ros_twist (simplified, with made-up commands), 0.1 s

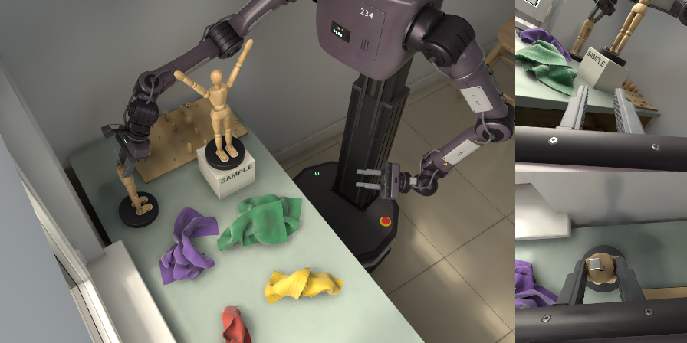R 716 -336 983, 47 -13 -87, -24 -97 2, 33. L 193 150 841, 64 -76 12, -72 -54 43, 30. Base. Camera 1089 562 2207, -42 -40 -82, -68 73 -2

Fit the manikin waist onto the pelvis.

right_twist: {linear: {x: 0.000, y: 0.000, z: 0.000}, angular: {x: 0.00, y: 0.00, z: 0.00}}
right_gripper: {position: 0.048}
left_twist: {linear: {x: 0.000, y: 0.000, z: 0.000}, angular: {x: 0.00, y: 0.00, z: 0.00}}
left_gripper: {position: 0.030}
cmd_vel: {linear: {x: 0.000, y: 0.000}, angular: {z: 0.00}}
